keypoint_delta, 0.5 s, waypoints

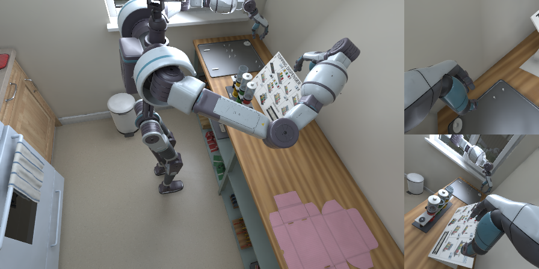R 571 771 917, 1 100 0, -28 0 96, 84, tips 22 6 153, 30 110 155, 6 110 155. L 473 958 1533, 0 100 -1, -100 0 -6, 29, tips 21 -33 153, 30 -83 154, 6 -84 154. Base. Camera 2012, 6 83 56, 100 -7 0

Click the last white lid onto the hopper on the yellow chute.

R500501500502500496499500505t500500500i500500500m500500500 L494606651507501472494501531t500501500i500500500m500500500 B500500500
